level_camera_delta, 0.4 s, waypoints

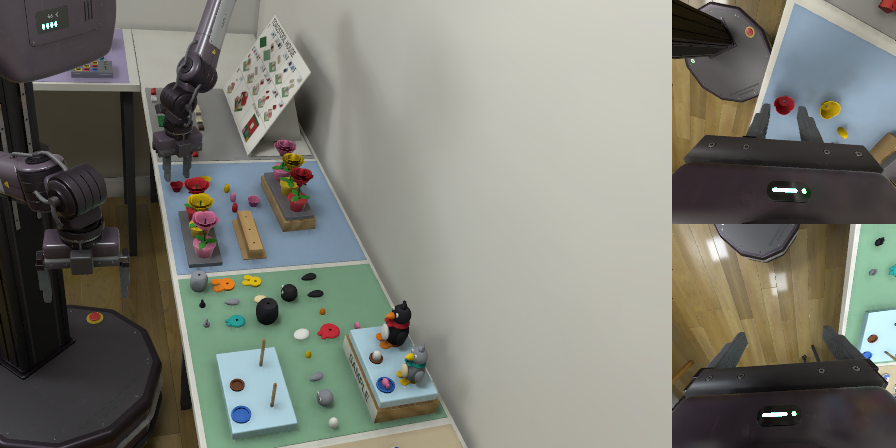R -297 802 805, 0 100 0, 97 0 26, 110. L -256 926 1378, 0 100 0, 83 0 56, 39. Base. Camera 975, 10 59 80, 99 -16 0

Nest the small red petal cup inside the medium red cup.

R500500500 L499523501 B500500500
